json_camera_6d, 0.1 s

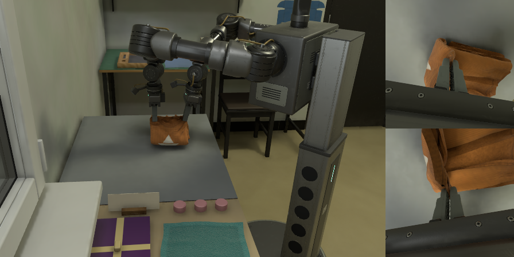R -33 -47 1588, -26 89 38, -13 -42 90, 4. L -164 -45 1572, -2 91 42, -12 -42 90, 4. Base. Camera 770, 3 -90 -43
{"right": {"position": [-0.033, -0.047, 1.588], "rotation": [-0.958, -0.184, -0.221, -0.125, -0.424, 0.897], "gripper": 0.004}, "left": {"position": [-0.164, -0.045, 1.572], "rotation": [-0.992, 0.030, -0.123, -0.124, -0.422, 0.898], "gripper": 0.004}, "base": [0.000, 0.000, 0.000]}

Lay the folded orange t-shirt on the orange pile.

{"right": {"position": [-0.034, -0.055, 1.605], "rotation": [-0.956, -0.193, -0.220, -0.126, -0.408, 0.904], "gripper": 0.007}, "left": {"position": [-0.165, -0.053, 1.589], "rotation": [-0.993, 0.020, -0.118, -0.116, -0.405, 0.907], "gripper": 0.000}, "base": [0.000, 0.000, 0.000]}
